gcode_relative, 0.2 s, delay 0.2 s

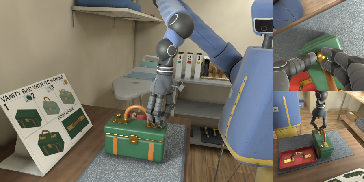R 485 254 164, 0 1 -100, 57 82 1, 8, tips 0 -15 176, 15 14 177, -15 17 178. Camera 497 1051 496, 10 -96 -27, -99 -12 5

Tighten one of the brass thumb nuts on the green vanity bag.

G91 G1 X0.7 Y-0.4 Z0.1 A-0.1 B-0.5 C16.9 S14.1
M100 (thumb) 0.0 -0.9 -0.1
